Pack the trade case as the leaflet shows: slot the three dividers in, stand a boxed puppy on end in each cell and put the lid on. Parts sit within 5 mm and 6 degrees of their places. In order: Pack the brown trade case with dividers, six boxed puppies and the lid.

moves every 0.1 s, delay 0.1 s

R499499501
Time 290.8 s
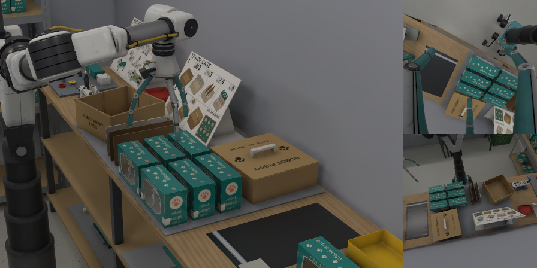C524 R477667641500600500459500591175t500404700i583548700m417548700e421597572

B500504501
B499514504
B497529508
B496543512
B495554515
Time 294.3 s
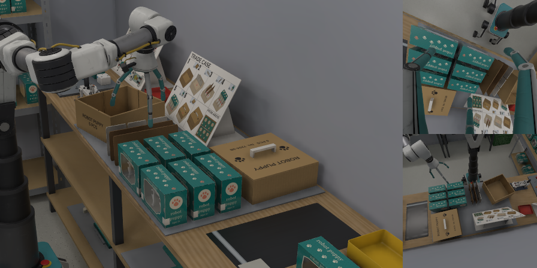C524 R456681702492598517468481593175t500404700i583548700m417548700e409620619

R501536549508506509500e529557521
R499534558507504509500e534551531
R496531568505501508500e538547539
R493527575503499507500e541541547
R489522581501497505500e543534555
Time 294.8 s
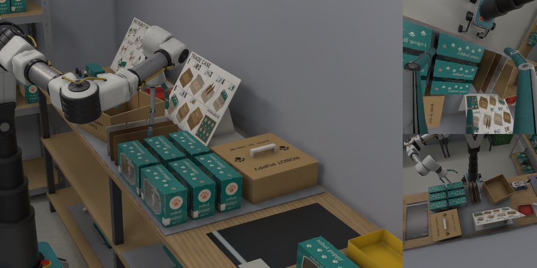C524 R456695724481594527477469592175t500404700i583548700m417548700e422645629

R486516583499495503500e544524561
R484510583497493500500e543515566
R482505581495492498500e541506569
R480501577494492496500e538495572
R480499571493492494500e533487570
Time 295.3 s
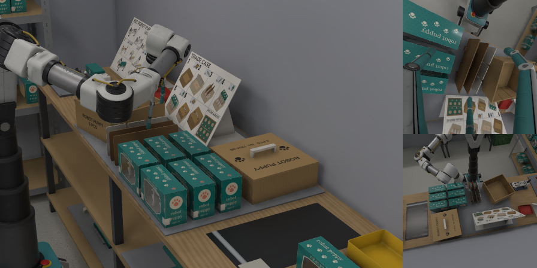C524 R451701756476594522471471591175t500404700i583548700m417548700e440655655

R480496564492493491500e528480567
R482495556491493490500e523476563
R484494548491494488500e518473558
R487493541492495488500e513472552
R489493534493496489500e509473545
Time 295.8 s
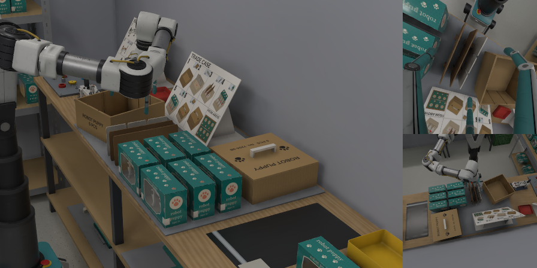C524 R445701779486599509459486590175t500404700i583548700m417548700e452648684

R491493527494497490500e506474536
R493494521495498491500e503480530
R495495515496498493500e502484520
R496496510498499495500
R497498505499499497500
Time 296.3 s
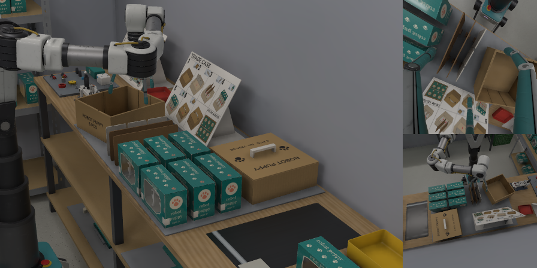C524 R443699788498600501455499589175t500404700i583548700m417548700e455638700

hold
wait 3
R498499501
R497498501
hold
hold
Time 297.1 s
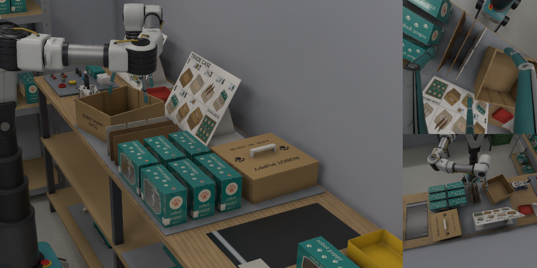C524 R443698789500600500454500589175t500404700i583548700m417548700e455637702

hold
R498506501t500501500i499500500m501500500
R499514501t500507500i494497500m506497500
R499528501t500512500i490494500m510494500
R499537501t500511500i490494500m510494500
R498544500t500511500i491494500m509494500
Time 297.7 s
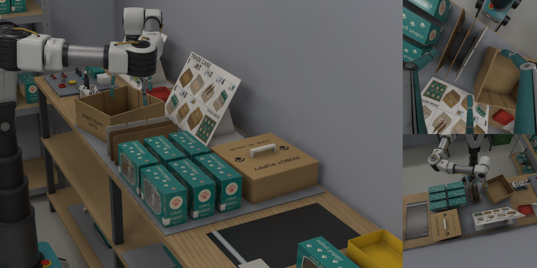C524 R442704789500600500454500589159t500414700i574543700m426543700e455639702

R498545500t500511500i491494500m509494500
R498538500t500511500i491495500m509495500
R499529500t500511500i490495500m510495500
R499517500t500511500i490495500m510495500
Rt500511500i490495500m510495500
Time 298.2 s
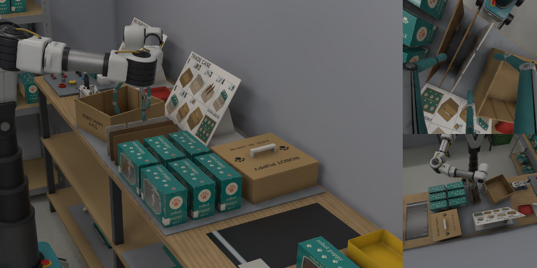C524 R442719789500600500454500589123t500433700i559534700m441534700e454647701

Rt500511500i490494500m510494500
Rt500511500i490494500m510494500
R498499501t500511500i490494500m510494500
Rt500512500i490494500m510494500
Rt500512500i490494500m510494500
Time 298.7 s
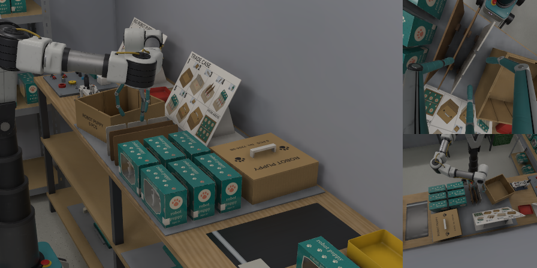C524 R442721789500600500454500589085t500452700i543525700m457525700e454648701

Rt500512500i490494500m510494500
Rt500512500i489494500m511494500
Rt500513500i489494500m511494500
Rt500513500i489494500m511494500
Rt500506500i489493500m511493500
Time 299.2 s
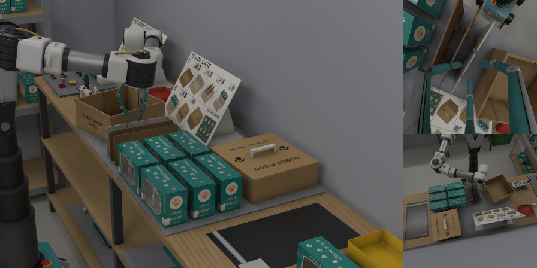C524 R442721789500600500454500589044t500473700i525515700m475515700e454648701

Rt500506500i495497500m505497500
Rt500502499i499499499m501499499
Rt500510498i491495497m509495497
R498502500t500504499i495497499m505497499
R498507499t500509497i488493496m512493496
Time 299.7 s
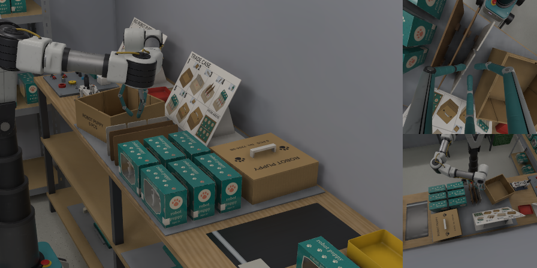C524 R442721789500600500454500589018t500485698i514508698m486508698e454648701

R498514498t500496501i503502501m496502501
R499520498i505503502m495503502
R499522499i507504503
R499520500m498501501
R498515500
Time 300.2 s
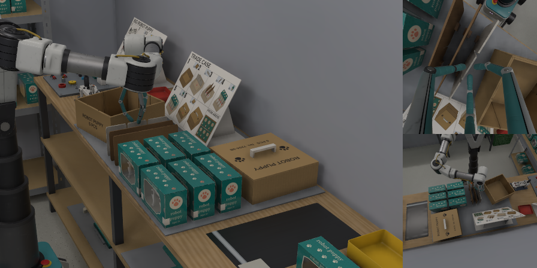C524 R442727788500600500454500589023t500482699i515509699m485509699e453650700

hold
R499503500
hold
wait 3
Rt500504500i496497500m504498500
R498500500
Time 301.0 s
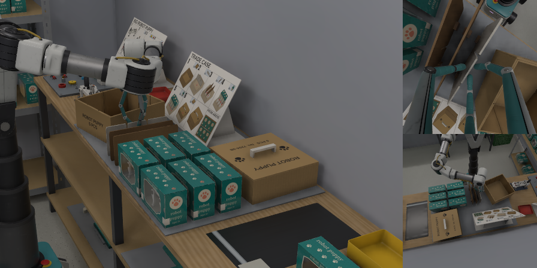C524 R442730788500600500454500589023t500482699i516509700m485509699e453652700

Rt500504500i495497500m504498500
Rt500504500i495498500m504498500
R499499501t500504500i495498500m504498500
R499499501t500504500i495497500m504497500
Rt500504500i496497500m504497500
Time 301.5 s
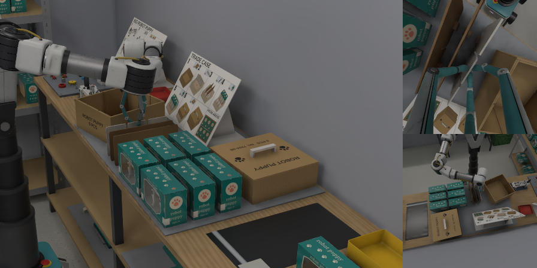C524 R442731788500600500454500589008t500489699i508505700m491506699e453653700

Rt500499500i495497500m504497500
Rt500499500m505497500
Rt500505498i495496497m504497498
Rt500513496i487492493m513493494
R499498500t500520492i478487488m521488488
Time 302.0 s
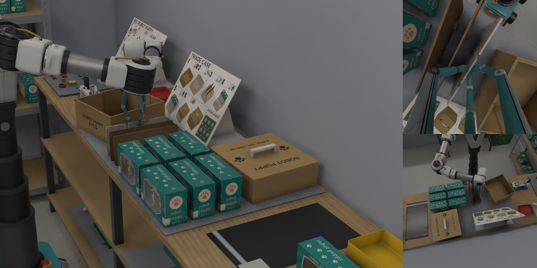C524 R442731788500600500454500589003t500489700i505503700m494503700e453653700

R498492500t500521492i476486487m523487487
R498483500
R499469500
R499456501m522486488e504476500
R499441501e504471501
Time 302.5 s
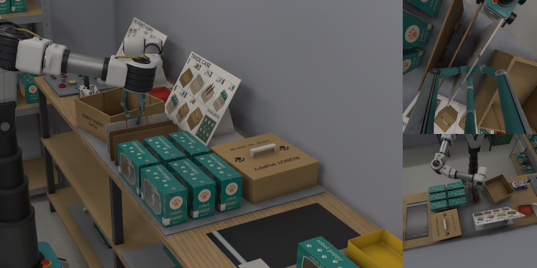C524 R442727788500600500454500589000t500492699i503503699m496503699e453651700

R498428501e504466503
R497419503499498500500e504462504
R495419507499493500500
R490434519499481500500
R484454531499469500500
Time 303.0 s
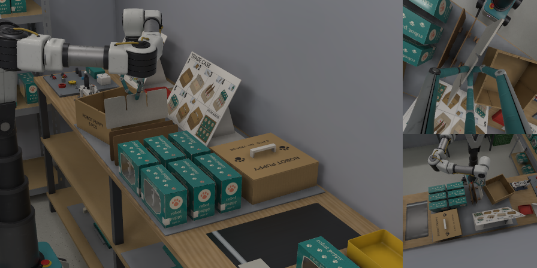C524 R442700789500600500452500588000t500492699i503503699m496503699e455637702

R480476541499459500500
R479490546500455500500
R478498547500453500500
R478501547501453500500
R478503546501453500500
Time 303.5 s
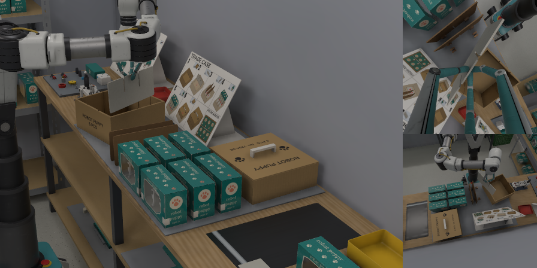C524 R436689804500600499415500553000t500492699i503503699m496503699e453631719

R478505546501453499500
R478506546501453499500
R478507546501453499500
R479507546500454500500
R479508544500455500500
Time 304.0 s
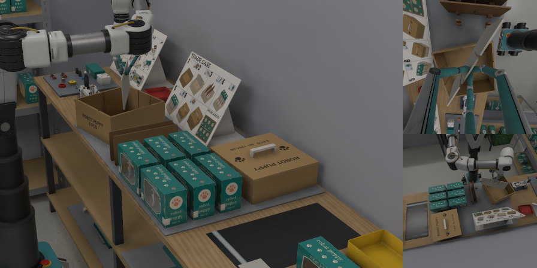C524 R427691822500600500400500491000t500492699i503503699m496503699e448631737

R481508540500460500500
R483507534501465500500
R487505526501474499500
R490504519501481499500
R494502511501489499500
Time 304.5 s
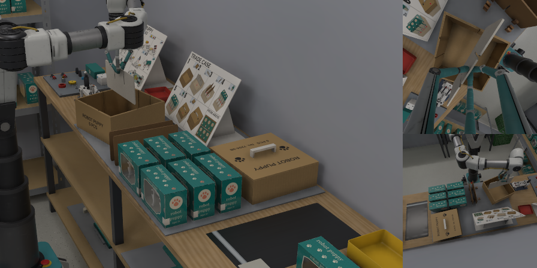C524 R421694837500600499419499441000t500492699i503503699m496503699e440632751

hold
R498500502501498500500
hold
R499499500
hold
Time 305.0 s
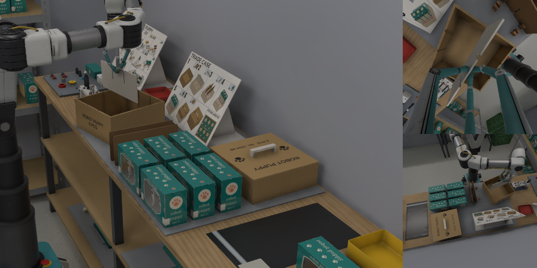C524 R419695840500600500425500434000t500492699i503503699m496503699e439632753

hold
R498502500499500501500
R499506499497499501500
R499509499496499502500
R499509498
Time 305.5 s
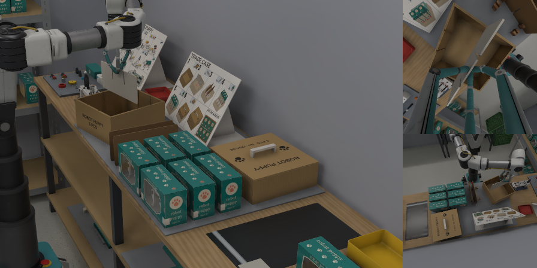C524 R420696840499600499425499433000t500492699i503503699m496503699e439632754

R499507499
R499503499499500500500
hold
hold
hold
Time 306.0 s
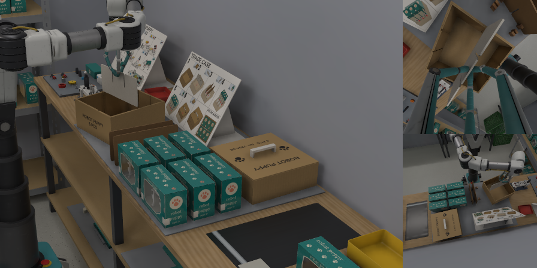C524 R420698839498600497426496433000t500492699i503503699m496503699e438634755

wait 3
R498500500
R498501500
R498505500
R498509500
R498513500
R499513500
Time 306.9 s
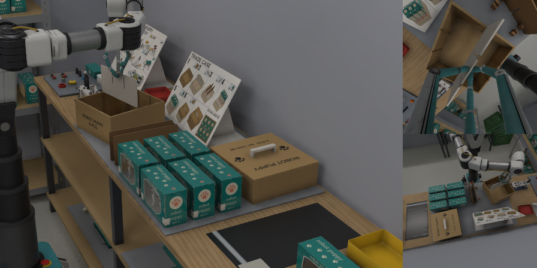C524 R419700839498600497426496433000t500492699i503503699m496503699e438634755

R499510500
hold
hold
hold
hold
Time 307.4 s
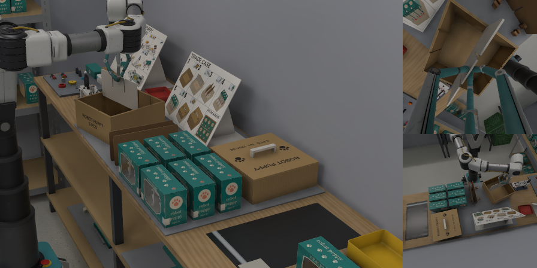C524 R420703839498600497426496433000t500492699i503503699m496503699e438636754

R499507501500500501500
R499516501
R499528500
R499536500
R498542500
R498544500
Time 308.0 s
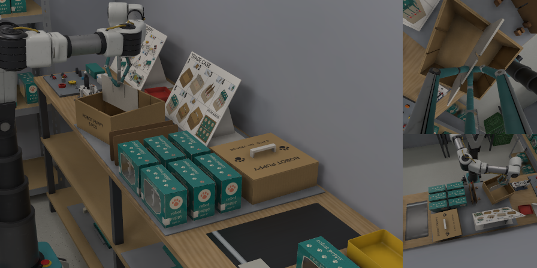C524 R420711839497600496426496433000t500492699i503503699m496503699e438640754

R498541500
R498537500
R499529501
R499521500
R499512500
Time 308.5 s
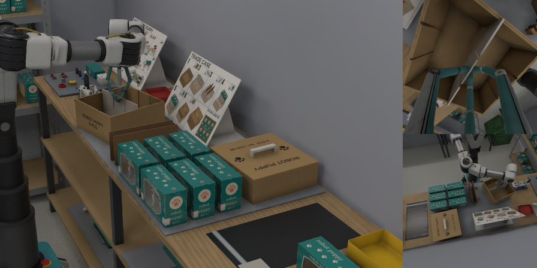C524 R420727839497600496426496433000t500492699i503503699m496503699e437649754

hold
hold
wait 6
R499499500t500509497i488492495m512493495
R499498500t500501500i500500501m500500501
Rt500499500i501500500m499500500
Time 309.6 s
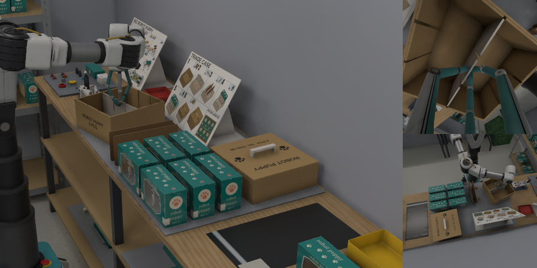C524 R420730839497600497426496433000t500491699i504504700m495504699e437650754

R499497500t500499499i501500499m499500499
R499491500t500498499i501500499m499500499
R499481500500499500500t500498500i502501500m498501500
R500466499500498500500t500494500i507503500m494503500
R502455494500495500500t500496501i506502500m495502500
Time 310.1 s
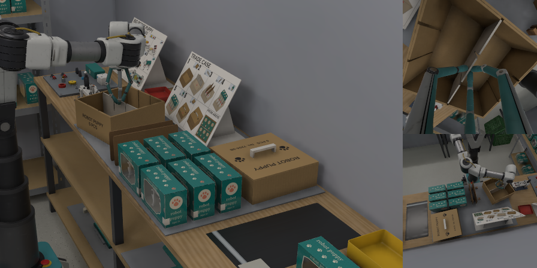C524 R420727839497600497426496433007t500488699i507505700m492505699e437649754

R512453479500486500500t500494501i508504500m493503500
R523458461501475500500t500497500
R535469443501464500500t500499500i503502500
R542479432501456500500i501500500
R545485426501452500500
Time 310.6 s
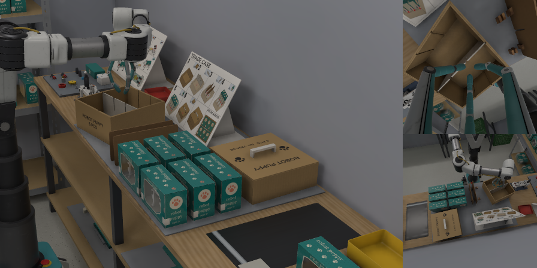C524 R428711827499600498448497415023t500482699i516510700m484509699e444641743

R546488424501450500500
R546490424501450501500
R546493425501451500500
R542499431501454500500
R537507440500460500500
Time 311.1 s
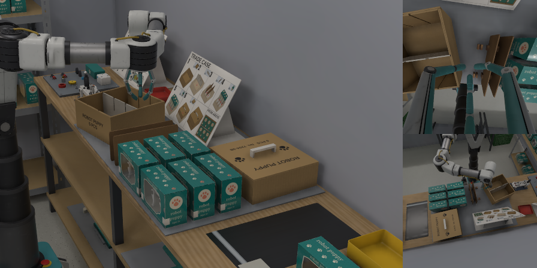C524 R447707797500600500513500401023t500482699i516509700m484509699e454638712

R526522456500470500500
R516534472499480500500
R507537486
R502531495
R500519499500499499500
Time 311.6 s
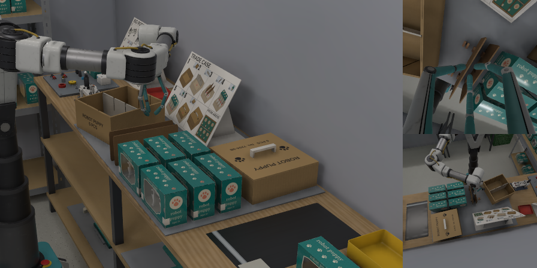C524 R457717782500600500545500411023t500482699i516509700m484509699e454641694

hold
hold
R498500500
hold
hold
R499508499
